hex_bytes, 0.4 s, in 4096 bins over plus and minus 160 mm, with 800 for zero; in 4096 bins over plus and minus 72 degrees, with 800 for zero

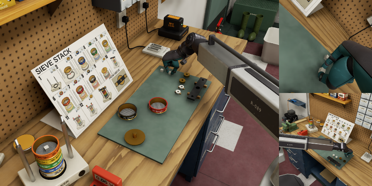R 152 768 1090, 7 99 12, -86 0 51, 0, tips 15 35 121, 16 59 122, 6 33 81, -8 30 74, -17 30 65. Base. Camera 794, 0 64 77, 100 0 0

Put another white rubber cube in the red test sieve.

8007F16F17FD8007F2FFF80080080080280E7FE7FD7F87C38037F17CD8077F87E0800800800
